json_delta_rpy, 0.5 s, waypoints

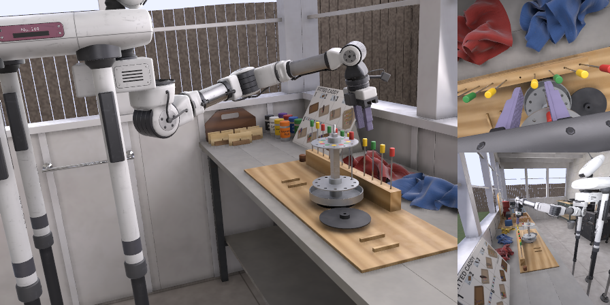R 863 -100 1076, 18 0 -98, -1 -100 0, 34. Base. Camera 111 -1238 1376, 25 93 -26, 96 -28 -8

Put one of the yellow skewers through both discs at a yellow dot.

{"arm": {"position": {"x": 0.1, "y": 0.4, "z": -49.2}, "rotation": {"roll": 0.0, "pitch": -0.1, "yaw": 0.0}}, "base": {"forward": -0.1, "left": -0.2, "turn_left": 0.0}}
